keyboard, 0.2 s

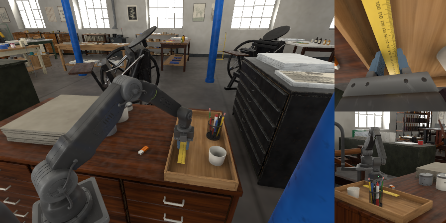R 82 545 666, 0 100 0, 99 0 -17, 33. Camera 1415, 0 46 89, 100 0 0

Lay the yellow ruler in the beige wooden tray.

> d1 f16 s1 x33
